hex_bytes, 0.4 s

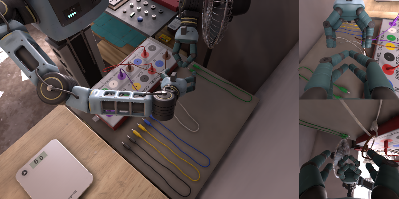R 89 619 443, 32 50 80, -95 15 28, 85, tips 19 -51 131, 19 50 131, -19 50 131, -19 -50 131. L 105 612 498, -12 66 -74, -94 15 29, 0, tips 19 6 131, 19 -7 132, -19 -9 130, -19 6 129. Base. Camera 751, -3 87 49, 100 4 0

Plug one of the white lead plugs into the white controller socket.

8D47C683B8008008003DD800800800800800800800800800800800800800800800800800800FFF8008008008007F1805800800800800800800800800800
